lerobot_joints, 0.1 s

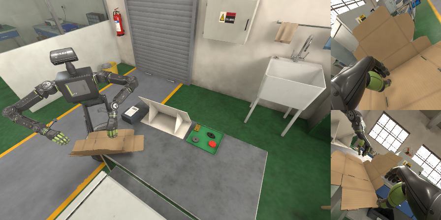R joints 63 63 -79 112 37 -5 37, 524 -130 898, 45 47 -76, 54 53 65, 67, tips 15 6 124, 21 88 125, 4 88 125, -13 88 122, -27 89 109. L joints 92 53 -97 99 61 -41 45, 594 191 900, 18 -14 -97, -93 29 -22, 10, tips 15 -34 124, 21 -59 126, 4 -60 125, -12 -60 122, -28 -62 109. Torso joints 337. Base. Camera 1412 352 1825, -69 23 -69, 35 94 -3
{"right_j1.pos": 62.7, "right_j2.pos": 63.2, "right_j3.pos": -78.9, "right_j4.pos": 112.1, "right_j5.pos": 37.5, "right_j6.pos": -5.4, "right_j7.pos": 37.4, "right_grip.pos": 70, "right_thumb_x.pos": 14.7, "right_thumb_y.pos": 5.8, "right_thumb_z.pos": 124.1, "right_index_x.pos": 21.0, "right_index_y.pos": 88.1, "right_index_z.pos": 125.3, "right_middle_x.pos": 4.0, "right_middle_y.pos": 88.3, "right_middle_z.pos": 125.2, "right_ring_x.pos": -12.5, "right_ring_y.pos": 88.5, "right_ring_z.pos": 122.0, "right_little_x.pos": -27.1, "right_little_y.pos": 88.8, "right_little_z.pos": 109.3, "left_j1.pos": 91.8, "left_j2.pos": 52.6, "left_j3.pos": -97.4, "left_j4.pos": 99.2, "left_j5.pos": 60.8, "left_j6.pos": -40.7, "left_j7.pos": 45.1, "left_grip.pos": 11, "left_thumb_x.pos": 15.0, "left_thumb_y.pos": -34.2, "left_thumb_z.pos": 124.4, "left_index_x.pos": 20.8, "left_index_y.pos": -59.0, "left_index_z.pos": 125.6, "left_middle_x.pos": 4.1, "left_middle_y.pos": -60.0, "left_middle_z.pos": 125.2, "left_ring_x.pos": -12.4, "left_ring_y.pos": -59.9, "left_ring_z.pos": 121.7, "left_little_x.pos": -27.7, "left_little_y.pos": -62.0, "left_little_z.pos": 109.1, "t1.pos": 336.5, "forward.pos": 0.0, "left.pos": 0.0, "turn_left.pos": 0.0}

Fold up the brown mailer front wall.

{"right_j1.pos": 57.6, "right_j2.pos": 62.2, "right_j3.pos": -73.2, "right_j4.pos": 113.7, "right_j5.pos": 34.9, "right_j6.pos": -8.4, "right_j7.pos": 38.1, "right_grip.pos": 71, "right_thumb_x.pos": 15.3, "right_thumb_y.pos": 5.0, "right_thumb_z.pos": 124.7, "right_index_x.pos": 21.0, "right_index_y.pos": 87.6, "right_index_z.pos": 125.2, "right_middle_x.pos": 4.0, "right_middle_y.pos": 88.3, "right_middle_z.pos": 125.2, "right_ring_x.pos": -12.5, "right_ring_y.pos": 88.6, "right_ring_z.pos": 122.0, "right_little_x.pos": -27.4, "right_little_y.pos": 90.4, "right_little_z.pos": 109.3, "left_j1.pos": 91.9, "left_j2.pos": 51.1, "left_j3.pos": -97.9, "left_j4.pos": 96.6, "left_j5.pos": 63.9, "left_j6.pos": -40.1, "left_j7.pos": 41.6, "left_grip.pos": 11, "left_thumb_x.pos": 14.5, "left_thumb_y.pos": -33.4, "left_thumb_z.pos": 125.0, "left_index_x.pos": 21.0, "left_index_y.pos": -58.8, "left_index_z.pos": 125.1, "left_middle_x.pos": 4.1, "left_middle_y.pos": -60.0, "left_middle_z.pos": 125.2, "left_ring_x.pos": -12.4, "left_ring_y.pos": -59.9, "left_ring_z.pos": 121.8, "left_little_x.pos": -27.6, "left_little_y.pos": -62.0, "left_little_z.pos": 109.1, "t1.pos": 336.5, "forward.pos": 0.1, "left.pos": 0.0, "turn_left.pos": 0.0}
